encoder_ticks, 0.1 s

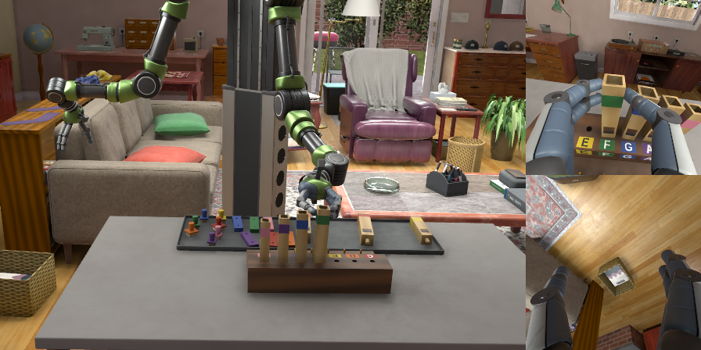R joints 55 13 78 -35 -112 -62, 274 -599 115, 0 0 -100, 100 0 0, 126, tips 0 -75 146, 12 74 147, -12 74 147. L joints 52 11 64 91 -56 -5, 564 631 201, 79 58 -19, 59 -81 2, 25, tips 0 21 145, 12 -21 146, -12 -21 146. Torso joints 786. Base. Camera 1790 1198 722, -81 -49 -31, -53 85 3
2675,2190,2940,1653,770,1337,126,0,-75,146,12,74,147,-12,74,147,2641,2171,2780,3082,1412,1993,25,0,21,145,12,-21,146,-12,-21,146,786,0,0,2048

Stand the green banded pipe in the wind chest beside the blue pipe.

2675,2190,2940,1653,769,1337,126,0,-75,146,12,74,147,-12,74,147,2644,2171,2779,3082,1409,1992,28,0,23,144,12,-23,146,-12,-23,146,786,0,0,2048
